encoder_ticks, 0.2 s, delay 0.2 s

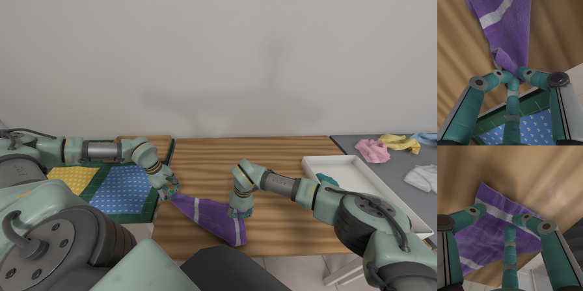R joints 77 -17 -105 70 -124 89 25, 403 193 826, 0 1 -100, -78 -63 -1, 31, tips 0 -47 146, 10 6 147, -10 6 147. L joints 98 98 -125 119 -113 64 -143, 298 456 854, 14 -21 -97, -83 -56 0, 4, tips 0 20 146, 4 -1 145, -5 3 147. Torso joints 397. Base. Head 37 39. Camera 93 57 1442, 62 47 -63, 61 -80 0
2925,1853,855,2846,632,3061,2331,31,0,-47,146,10,6,147,-10,6,147,3160,3158,628,3401,763,2774,422,4,0,20,146,4,-1,145,-5,3,147,397,0,0,2048,2472,2493

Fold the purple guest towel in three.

2908,1839,843,2819,630,3051,2320,31,0,-47,146,10,6,147,-10,6,147,3160,3158,628,3401,763,2774,421,15,0,5,139,-15,9,131,21,12,129,397,0,0,2048,2471,2493
